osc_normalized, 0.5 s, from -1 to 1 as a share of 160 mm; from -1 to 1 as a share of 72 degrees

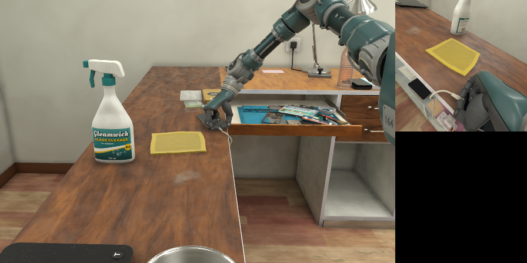R 421 -471 336, -12 32 -94, 94 33 0, 0, tips 19 36 105, 19 55 108, 6 45 63, -10 43 56, -22 42 50. Camera 460 655 759, 3 -94 -35, -100 -3 0

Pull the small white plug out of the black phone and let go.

[-0.009, 0.009, 0.019, 0.096, 0.036, -0.001, 1.00, 0.005, 0.012, -0.013, 0.006, -0.012, -0.013, 0.000, 0.000, 0.000, 0.000, 0.000, 0.000, 0.000, 0.000, 0.000]
